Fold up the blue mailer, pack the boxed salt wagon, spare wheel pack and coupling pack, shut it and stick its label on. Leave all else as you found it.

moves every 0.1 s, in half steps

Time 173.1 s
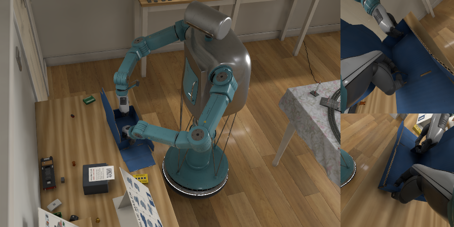C545 R466851599498595531507531405000t510532623i520549621m506546563e483792674 L473850547489599497562504422000t519464606i519450607m506455562e555786501

R481500517 L481502517
R470500527 L472502526
R463502534t507524491i501485492m500499500 L464502532
R460502539 L460502536
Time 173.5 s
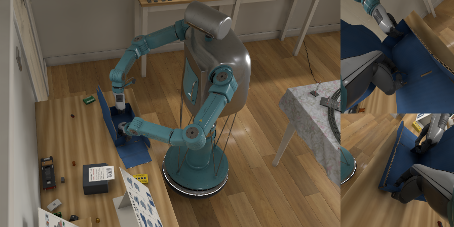C545 R459851604498595531507531405000t509532623i519549621m506546563e483791677 L467850553489599497562504422000t519464606i519450607m506455562e549788505

R458502540 L457502539
R457502539 L457502539
R460502536 L463502534
R467502530e494488511 L469502528
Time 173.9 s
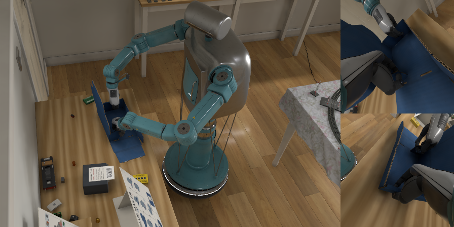C545 R451851612499595531507531405000t509532623i518549621m506546563e482790681 L458850561490599497562504422000t519464606i519450607m506455562e540789512

R476502522 L478502520
R484502515 L485502513
R493502507
L497502500
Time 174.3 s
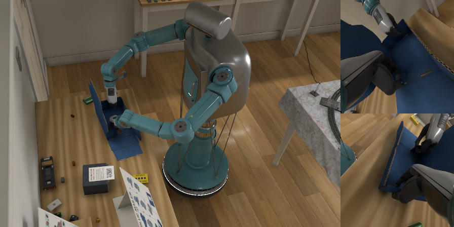C545 R448851615499595531507531405000t509532623i518549622m506546563e482789682 L456850564489599497562504422000t519464606i519450607m506455562e537790515

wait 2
Rt505512497i501492496 Lt501491495i501506496
R500500500t501500500i500499500 Lt499500500i500501500
R500498500t500499500i500501500 Lt500501500i500499500
Rt500499500i500502500 L500502500500498500500t500502500i500498500
